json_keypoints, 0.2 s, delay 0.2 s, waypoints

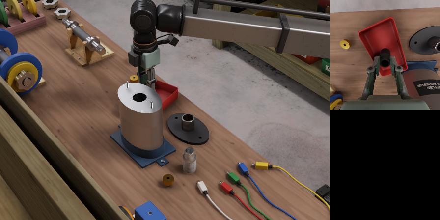R 792 -558 75, 0 0 -100, 0 100 0, 26. Camera 1491 504 1011, -45 -63 -63, -80 60 -2
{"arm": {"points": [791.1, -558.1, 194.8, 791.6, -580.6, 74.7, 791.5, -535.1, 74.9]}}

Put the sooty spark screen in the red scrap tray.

{"arm": {"points": [791.6, -558.0, 194.9, 791.7, -588.6, 74.8, 791.8, -526.9, 75.0]}}
